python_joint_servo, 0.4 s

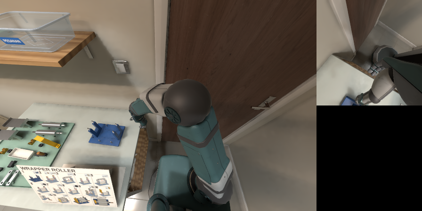R joints -57 28 116 31 152, 323 415 134, 9 66 -74, -3 -75 -67, 70, tips 15 4 125, 21 90 126, 4 89 126. Torso joints 660. Base. Camera 12 189 803, 59 13 -80, 21 -98 0
arm.servo_j([-0.999, 0.482, 2.020, 0.543, 2.646])
arm.gripper.move(0.070)
arm.move_thumb(0.015, 0.004, 0.125)
arm.move_index(0.021, 0.090, 0.126)
arm.move_middle(0.004, 0.089, 0.126)
torso.move(0.660)
base.move(0.000, 0.000, 0.000)

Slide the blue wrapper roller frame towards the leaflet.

arm.servo_j([-0.996, 0.483, 2.019, 0.543, 2.643])
arm.move_index(0.022, 0.090, 0.126)
arm.move_middle(0.003, 0.090, 0.126)
base.move(0.000, 0.000, 0.114)
